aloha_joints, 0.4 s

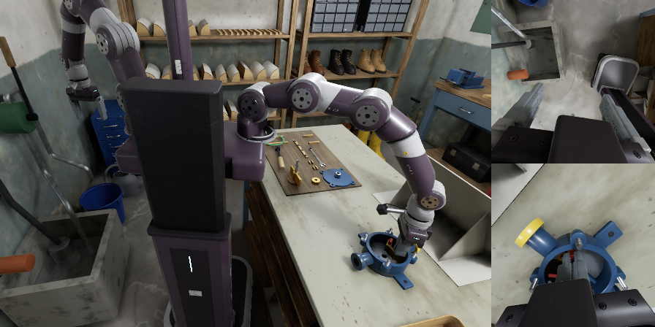R joints 115 69 12 60 -1 38 -12, -159 -649 57, -1 -1 -100, -97 23 1, 5. L joints 60 14 25 104 0 37 -60, 237 498 263, 0 0 -100, 0 -100 0, 94. Torso joints 802. Base. Camera -704 -206 716, 82 6 -56, 8 -100 2
[1.049, 0.250, 0.431, 1.811, 0.000, 0.652, -1.049, 1.00, 2.012, 1.212, 0.208, 1.047, -0.010, 0.666, -0.206, 0.06, 0.802, 0.000, 0.000, 0.000]

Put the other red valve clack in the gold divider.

[1.049, 0.250, 0.431, 1.811, 0.000, 0.652, -1.049, 1.00, 2.014, 1.214, 0.207, 1.046, -0.007, 0.666, -0.210, 0.22, 0.802, 0.000, 0.000, 0.000]
